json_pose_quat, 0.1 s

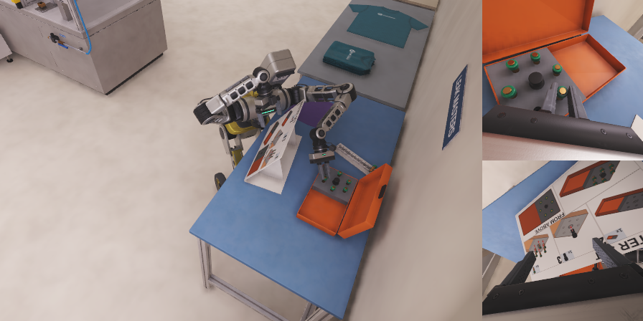R 292 -100 273, 40 16 -90, -37 93 0, 110. L 569 78 71, 77 -12 -62, -16 -99 0, 20. Base. Camera 1128 -705 1218, -55 30 -78, 42 90 6
{"right": {"position": [0.292, -0.100, 0.273], "rotation": [0.216, -0.185, 0.958, 0.041], "gripper": 0.110}, "left": {"position": [0.569, 0.078, 0.071], "rotation": [0.033, 0.898, -0.071, 0.434], "gripper": 0.020}, "base": [0.000, 0.000, 0.000]}

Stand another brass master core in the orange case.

{"left": {"position": [0.569, 0.078, 0.064], "gripper": 0.031}}
